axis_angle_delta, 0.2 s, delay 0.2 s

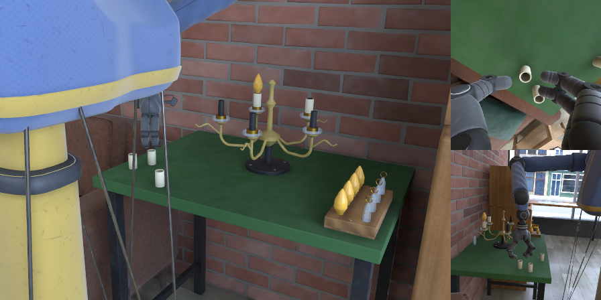R 512 226 69, 0 0 -100, -79 -61 0, 48, tips 0 -36 158, 15 34 160, -15 34 160. Base. Camera -544 -728 520, 80 51 -32, 54 -84 2

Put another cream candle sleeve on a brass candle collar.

position: 0.0 0.0 -1.9; gripper: 3.8; thumb: 0.0 0.5 0.0; index: 0.0 -0.5 0.0; middle: 0.0 -0.5 0.0
base: 0.0 0.0 0.0
